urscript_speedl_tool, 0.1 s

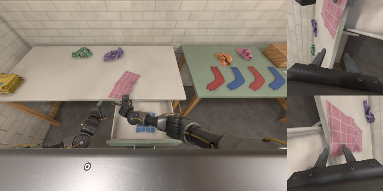R -144 722 433, -19 63 75, 0 -76 65, 46. L -303 690 354, -3 47 88, 0 88 -47, 58. Base. Head 0 57. Camera 1527, 0 84 54, 100 0 0

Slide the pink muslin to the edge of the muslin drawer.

speedl(in_tool([0.001, 0.004, -0.017, 0.00, 0.03, 0.03]), a=5) # right
rq_move(151) # right
speedl(in_tool([0.000, 0.000, 0.000, 0.00, 0.00, 0.00]), a=5) # left
rq_move(120) # left
set_base([0.000, 0.000, 0.00])
set_head([0.00, 0.00])
